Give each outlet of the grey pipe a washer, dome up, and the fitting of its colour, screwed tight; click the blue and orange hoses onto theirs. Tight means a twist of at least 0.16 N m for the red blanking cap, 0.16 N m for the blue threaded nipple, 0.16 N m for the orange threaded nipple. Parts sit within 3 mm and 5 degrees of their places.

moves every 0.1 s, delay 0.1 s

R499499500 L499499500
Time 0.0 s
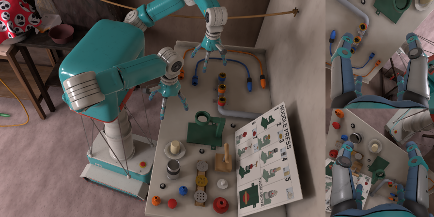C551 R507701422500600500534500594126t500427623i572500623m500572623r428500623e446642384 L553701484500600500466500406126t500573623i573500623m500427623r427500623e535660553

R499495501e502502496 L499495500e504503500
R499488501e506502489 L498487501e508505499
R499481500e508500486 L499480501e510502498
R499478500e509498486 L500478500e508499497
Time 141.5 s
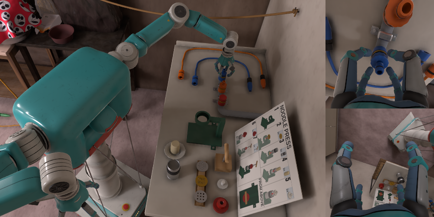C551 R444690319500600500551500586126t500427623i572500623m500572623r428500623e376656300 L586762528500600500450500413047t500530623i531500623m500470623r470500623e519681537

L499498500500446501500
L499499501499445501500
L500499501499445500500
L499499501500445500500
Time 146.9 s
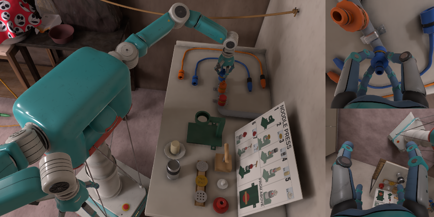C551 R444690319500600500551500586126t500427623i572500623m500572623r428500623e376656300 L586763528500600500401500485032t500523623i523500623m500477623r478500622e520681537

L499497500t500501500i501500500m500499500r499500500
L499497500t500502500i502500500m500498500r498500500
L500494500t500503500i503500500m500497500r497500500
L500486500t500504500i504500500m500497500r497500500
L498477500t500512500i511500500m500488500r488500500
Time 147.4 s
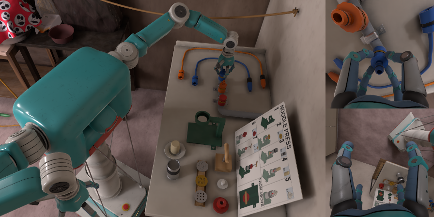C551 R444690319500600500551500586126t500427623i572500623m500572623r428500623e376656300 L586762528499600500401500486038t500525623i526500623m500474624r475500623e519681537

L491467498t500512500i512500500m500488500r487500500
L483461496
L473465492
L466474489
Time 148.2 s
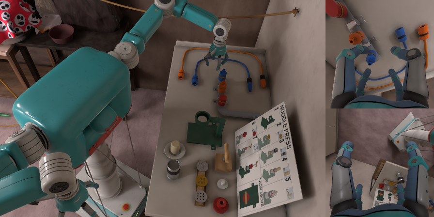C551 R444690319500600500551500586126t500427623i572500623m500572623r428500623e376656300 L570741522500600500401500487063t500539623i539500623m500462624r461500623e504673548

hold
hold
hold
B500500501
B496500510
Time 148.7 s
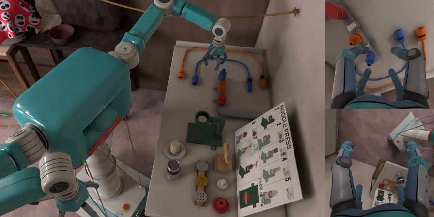C551 R444690319500600500551500586126t500427623i572500623m500572623r428500623e376656300 L570740522500600500401500487063t500539623i539500623m500462624r461500623e503673548

B490500527
R498498502 L497498503 B484500546
L497498504 B480501557
R500499501 B479502562
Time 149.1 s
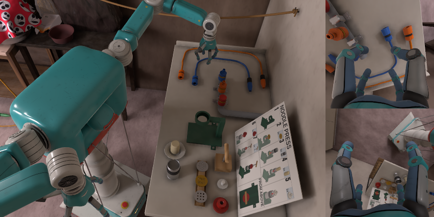C551 R448690324500600500544500590126t500427623i572500623m500572623r428500623e381656298 L557740536500600500402500479064t500539623i539500623m500462624r461500623e492673554

L500499500 B481503561
B486504551
B493505533
L502500499
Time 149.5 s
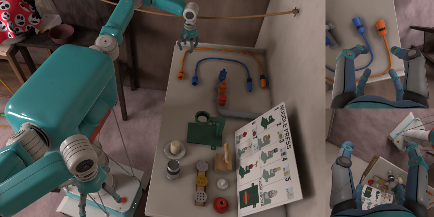C551 R454690331501600500533500594126t500427623i572500623m500572623r428500623e392656298 L536740556500600500406500467064t500539623i539500623m500462624r461500623e468673566

L503500498
R498499499
R496498500
hold
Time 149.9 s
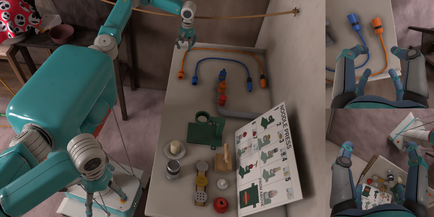C551 R457691332500600500531500595126t500427623i572500623m500572623r428500623e396656298 L534740558500600500406500465064t500539623i539500623m500462624r461500623e464673568

hold
hold
hold
L502504495500479500500 B500500500
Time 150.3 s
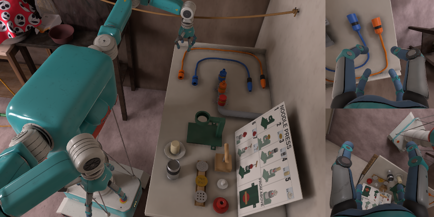C551 R457691332500600500531500595126t500427623i572500623m500572623r428500623e396656297 L534740558500600500406500465064t500539623i539500623m500462624r461500623e464673568

L506509489500459500500
L508511486500451500500
L507511486499449500500
L505511487499448500500
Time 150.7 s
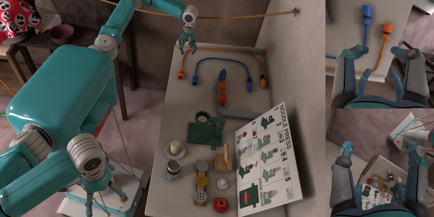C551 R457691332500600500531500595126t500427623i572500623m500572623r428500623e396656297 L537745553500600500441500419064t500539623i539500623m500462624r461500623e467674567

L507511487500448500500
L507511486500448501500
L507510486499449500500
L507510487499449500500
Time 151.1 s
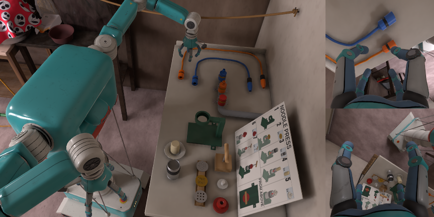C551 R457691332500600500531500595126t500427623i572500623m500572623r428500623e396656297 L540750547499600500515500401064t500539623i539500623m500462624r461500623e472675565

L506511487500449500500
L507511486500448500500e513501493
L507510486500448500500
L507510486500448500500
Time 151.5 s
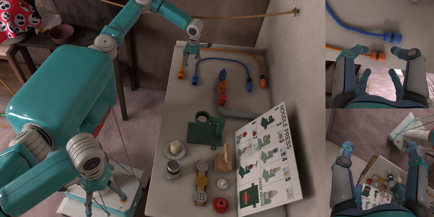C551 R457690332500600500531500595126t500427623i572500623m500572623r428500623e396656297 L543755541500600500579500439064t500539623i539500623m500462624r461500623e477677563

L506512487500448501500
L507511487500449500500
L507510487500449500500
L506510487499450500500
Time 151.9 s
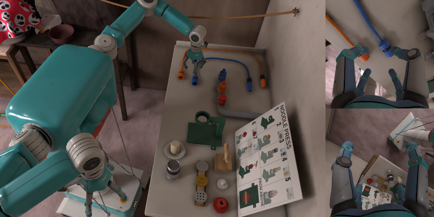C551 R457691332500600500531500595126t500427623i572500623m500572623r428500623e395656297 L546761535500600500599500511064t500539623i539500623m500462624r461500623e483679560

L506509488499455500500e512501491
L503505493500473500500e507499494
L501500497500490500500
hold
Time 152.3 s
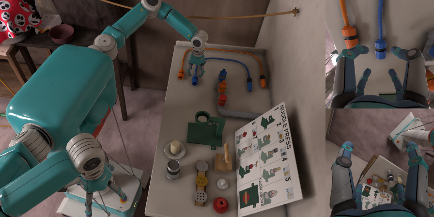C551 R457691332500600500531500595126t500427623i572500623m500572623r428500623e396656297 L548764531500600500580500560064t500539623i539500623m500462624r461500623e487680557

hold
hold
hold
L501509502
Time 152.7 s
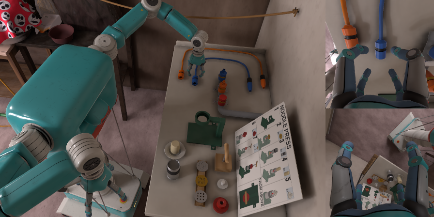C551 R457691332500600500531500595126t500427623i572500623m500572623r428500623e396656297 L548764531500600500580500560064t500539623i539500623m500462624r461500623e487680557

L502520503500501500500
L501527502
L501528500
L500524500
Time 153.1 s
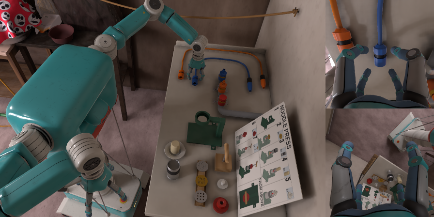C551 R457691332500600500531500595126t500427623i572500623m500572623r428500623e396656297 L549773532500600500581500559064t500539623i539500623m500462624r461500623e490683555

L499517500
L499508500
hold
hold
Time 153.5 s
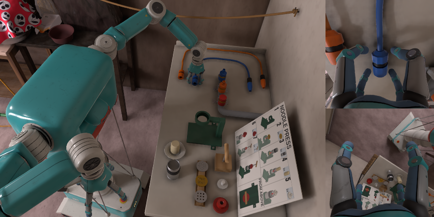C551 R457690332500600500531500595126t500427623i572500623m500572623r428500623e396656297 L549780532500600500581500559064t500539623i539500623m500462624r461500623e492687554

Lt500496500i495500500m500505500r504500500
Lt500495500m500506500r505500500
Lt500495500i495500500r505500500
Lt500495500i494500500m500506500r505500500
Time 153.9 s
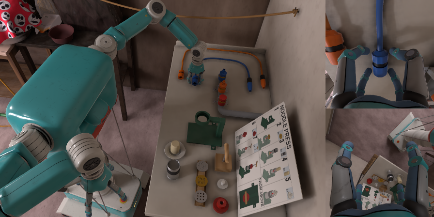C551 R457690332500600500531500595126t500427623i572500623m500572623r428500623e396656297 L549780532500600500581500559056t500535623i535500623m500466624r465500623e492687554

Lt500495500i494500500m500506500r505500500
Lt500495500i494500500m500506500r505500500
Lt500499500i498500499m500502499r501500500
Lt500486495i479500492m500522491r520500493
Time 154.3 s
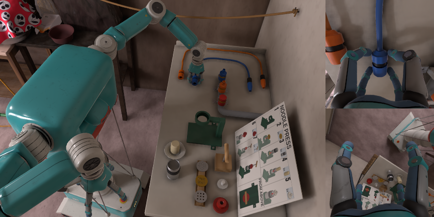C551 R457690332500600500531500595126t500427623i572500623m500572623r428500623e396656297 L549780532500600500581500559048t500531624i531500624m500470624r468500623e492687554

Lt500472486i462500478m500539477r538500479
Lt500464477i454500464m500546464r547500465
L499497500t500466478i455500465m500544465r545500466
L499487500t500467479i456500467m500544466r544500467
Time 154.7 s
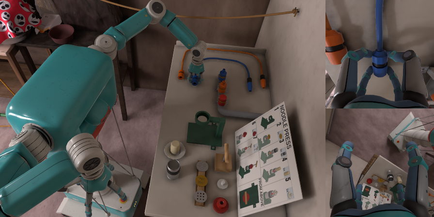C551 R457691332500600500531500595126t500427623i572500623m500572623r428500623e396656297 L549780532500600500581500559041t500528622i528500622m500474622r472500622e492687554

L501475499500501499500
L504467493496506495500
L507464485491512490500
L511466478487516485500
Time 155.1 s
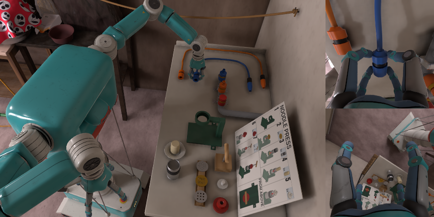C551 R457691332500600500531500595126t500427623i572500623m500572623r428500623e396656297 L551769530505600495584498554041t500528622i528500622m500474622r472500622e489683556

L514469473486520483500
L516473472486521481500
L517476472487521479500
L518478472489520477500
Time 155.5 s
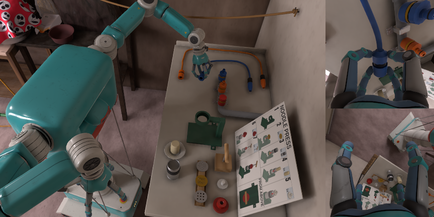C551 R457691332500600500531500595126t500427623i572500623m500572623r428500623e396656297 L558757517525592471594483529041t500528622i528500622m500474622r472500622e483680560

L519478472490519476500
L520478474492518475500
L522479477493517473500
L523480480495514471500
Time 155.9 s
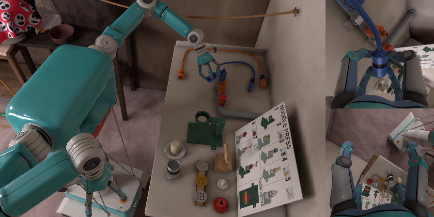C551 R457691332500600500531500595126t500427623i572500623m500572623r428500623e396656297 L567747505545574450587452507041t500528622i528500622m500474622r472500622e482681561

L523480484498510470500
L523481489501507469500
L522484495503503469500
L521487502506498469500
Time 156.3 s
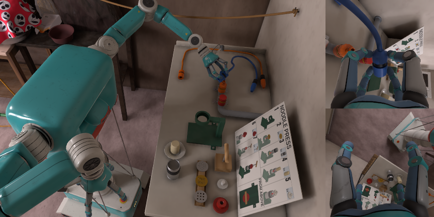C551 R457691332500600500531500595126t500427623i572500623m500572623r428500623e396656297 L578739499565548441559419498041t500528622i528500622m500474622r472500622e483687562

L519489507510494470500
L515491512513490472500e503509499
L512494515515487475500
L509498520518484478500
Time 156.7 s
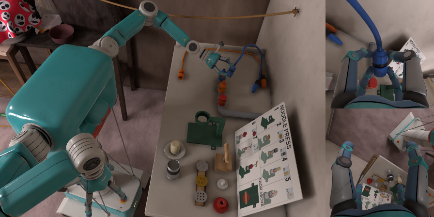C551 R457690332500600500531500595126t500427623i572500623m500572623r428500623e396656297 L586735503586525455521403487041t500528622i528500622m500474622r472500622e483694562

L507499523519483481500
L503501526521481485500
L499503528523479488500
L496504528523479491500
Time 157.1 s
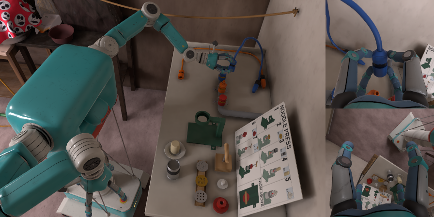C551 R457691332500600500531500595126t500427623i572500623m500572623r428500623e395656297 L589735514598510485503408460041t500528622i528500622m500474622r472500622e486694561

L494505527523479494500
L493505524521481496500
L493505521518484497500
L496502513511490499500
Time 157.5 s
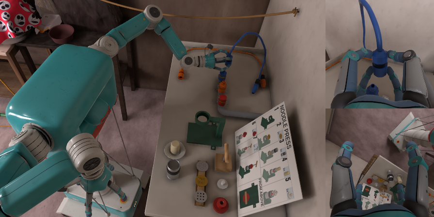C551 R457691332500600500531500595126t500427623i572500623m500572623r428500623e395656297 L587738526599502516512425435041t500528622i528500622m500474622r472500622e488697559

hold
hold
hold
L499499500
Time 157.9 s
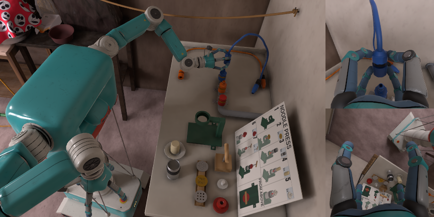C551 R457690332500600500531500595126t500427623i572500623m500572623r428500623e395656297 L586738528598500521516430431041t500528622i528500622m500474622r472500622e489698558

hold
hold
L496510499
L494522498
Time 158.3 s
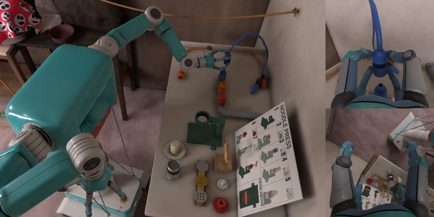C551 R457690332500600500531500595126t500427623i572500623m500572623r428500623e395656297 L586739528598500521515429431041t500528622i528500622m500474622r472500622e489698558

L495525498501500500500
L498520500
L499516500500500500500
L499514500
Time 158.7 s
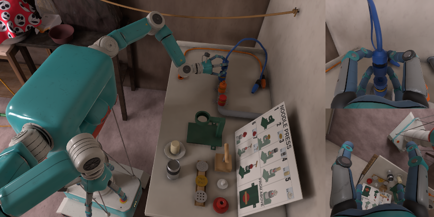C551 R457691332500600500531500595126t500427623i572500623m500572623r428500623e395656297 L584749527598500521516430430041t500528622i528500622m500474622r472500622e491704556

L500512500
L500512501
L499516501
L500517501
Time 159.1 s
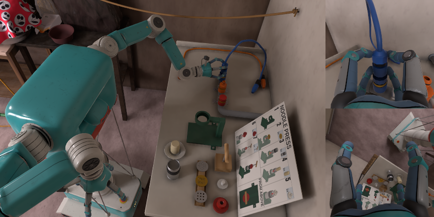C551 R456690332500600500531500595126t500427623i572500623m500572623r428500623e395656297 L584754527598500521515430431041t500528622i528500622m500474622r472500622e491708555

L499520501
L499523501
L500520501
hold
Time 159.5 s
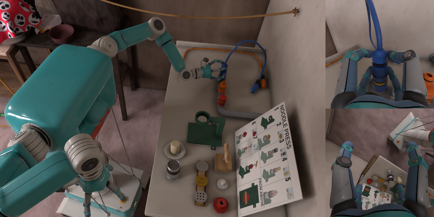C551 R456691332501600500531500595126t500427623i572500623m500572623r428500623e395656297 L584756527598497522514430430041t500528622i528500622m500474622r472500622e492711554

hold
hold
L499514501
L499509501
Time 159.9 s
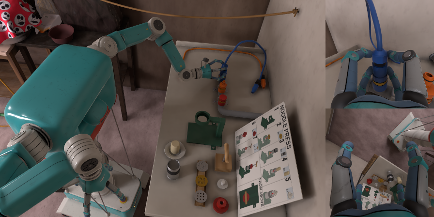C551 R456691331501600500531500595126t500427623i572500623m500572623r428500623e395656297 L584756527598498522514430430041t500528622i528500622m500474622r472500622e492711553

L499504501
L499500501
L499497501
L499496501
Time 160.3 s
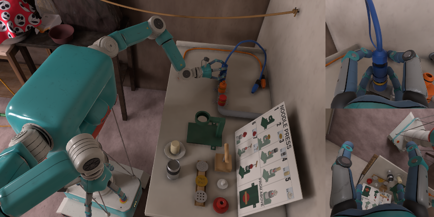C551 R457691332500600500531500595126t500427623i572500623m500572623r428500623e395656297 L584755527598500521516430430041t500528622i528500622m500474622r472500622e492709554

L499495501
hold
hold
L499497501t500482492i473500487m500527487r526500488
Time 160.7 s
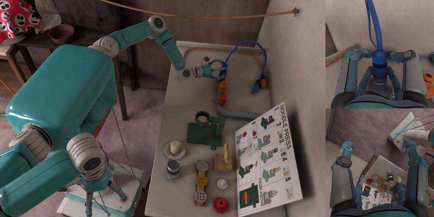C551 R457690332500600500531500595126t500427623i572500623m500572623r428500623e395656297 L584755527598501521516430431041t500528622i527500622m500474622r472500622e491709555

L498498501t500501500i499500500m500501500r501500500
L497498501t500501500i501500500m500499500r499500500
L495499500t500502500i502500500m500498500r498500500e501496500
L485499498t500502500i503500500m500497500r498500500
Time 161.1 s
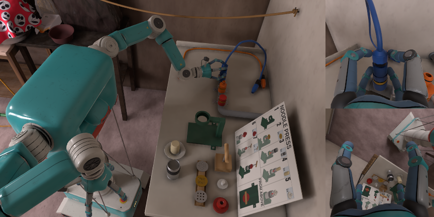C551 R457690332500600500531500595126t500427623i572500623m500572623r428500623e395656297 L584755527598501521516430430046t500531622i530500623m500471623r469500623e491709555

L474498498500499501500t500507500i508500500m500491500r494500500
L470495507498495504500i508500500m500491500r494500500
L471493520495490508500t500505501r495500500
L478493535492485513500
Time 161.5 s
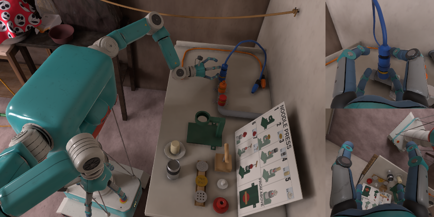C551 R457690332500600500531500595126t500427623i572500623m500572623r428500623e396656297 L574754529596505526522429433060t500537622i537500623m500464623r464500623e489705558

L484495545490481516500
L483500546488479518500r499500500
L479505541486479519500
L474509534484479520500
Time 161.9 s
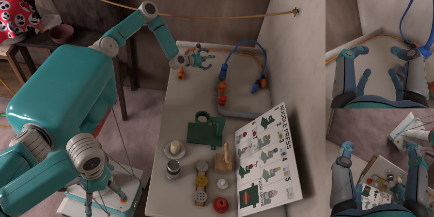C551 R457690332500600500531500595126t500427623i572500623m500572623r428500623e396656297 L565754548581533549556430456063t500538623i538500623m500462623r462500623e482694563

L470511527482480519500
L468512519481480518500
L467512512480481517500
L467512504478481517500
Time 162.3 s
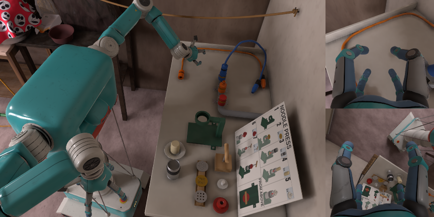C551 R457690332500600500531500595126t500427623i572500623m500572623r428500623e396656297 L552760558551566555581442494063t500538623i538500623m500462623r462500623e476686566

L468511497477481516500
L471508490476482514500
L473505485475482513500
L476501480475482512500
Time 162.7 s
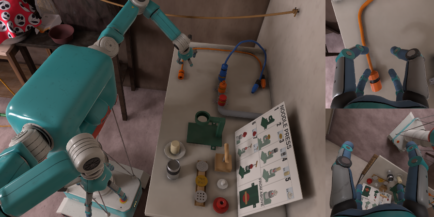C551 R457690332500600500531500595126t500427623i572500623m500572623r428500623e396656297 L538765556521590538587466534063t500538623i538500623m500462623r462500623e472681567

L480498476475483510500
L485495476477484508500
L489495479481487506500
L494496488489493504500
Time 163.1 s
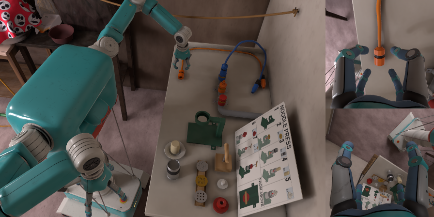C551 R457690332500600500531500595126t500427623i572500623m500572623r428500623e396656297 L530764545502600507578494562063t500538623i538500623m500462623r462500623e469678567

L497498496
L499499499
L500499500500500500500
L500501500
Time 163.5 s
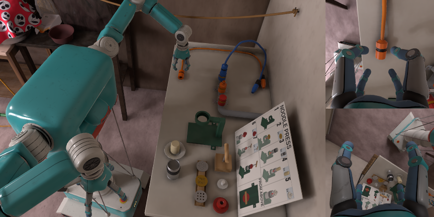C551 R457690332500600500531500595126t500427623i572500623m500572623r428500623e396656297 L529764543500600500575500566063t500538623i538500623m500462623r462500623e469678567

L501509501500504500500
L503519502500508500500
L503526501500506500500
L501529500
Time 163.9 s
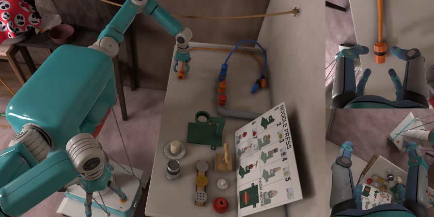C551 R457690332500600500531500595126t500427623i572500623m500572623r428500623e396656297 L530770543500600500580500560063t500538623i538500623m500462623r462500623e471680567

L500524500
L499516501
L499508501
hold
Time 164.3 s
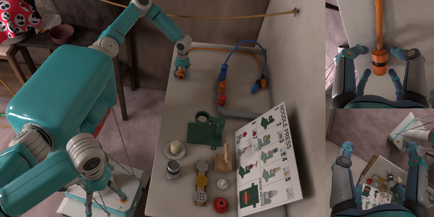C551 R457690332500600500531500595126t500427623i572500623m500572623r428500623e396656297 L530780544500600500580500560063t500538623i538500623m500462623r462500623e474685567

hold
hold
Lt500495500i495500500m500505500r505500500
hold
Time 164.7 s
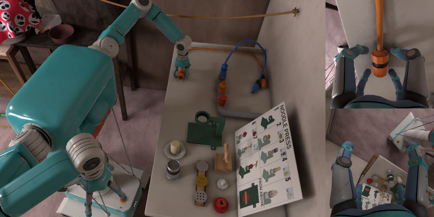C551 R457690332500600500531500595126t500427623i572500623m500572623r428500623e396656297 L530780544500600500580500560063t500538623i538500623m500462623r462500623e475685566

Lt500495500
Lt500495500i496500500m500505500r504500500
Lt500495500i496500500m500505500r504500500
Lt500495500i496500500r504500500
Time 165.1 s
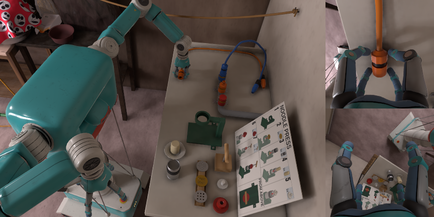C551 R457690332500600500531500595126t500427623i572500623m500572623r428500623e396656297 L530780544500600500580500560051t500531623i533500623m500467623r467500623e475685567

Lt500500499i501500500m500500501r504500500
Lt500493498i491500498m500510498r509500498
Lt500478490i470500487m500530486r528500487
Lt500467481i456500471m500544470r542500472
L500492500t500465478i454500466m500546465r544500467
